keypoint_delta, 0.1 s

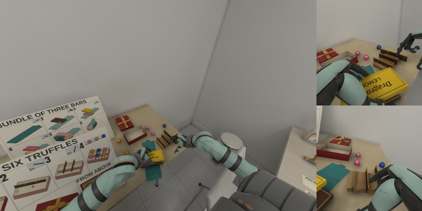R 117 549 374, -49 86 -10, -22 -1 98, 47, tips 12 -2 105, 13 80 106, 5 36 62. L -10 540 294, 59 80 10, 22 -3 -98, 33, tips 13 -11 104, 13 -77 106, 5 -38 53. Base. Camera 616, 3 58 82, 100 -5 0

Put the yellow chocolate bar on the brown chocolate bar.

R499500500502500495500500504t500500500i500501500m500500500 L501503500498500516504499487t501488498i501512500m500500500 B500500500
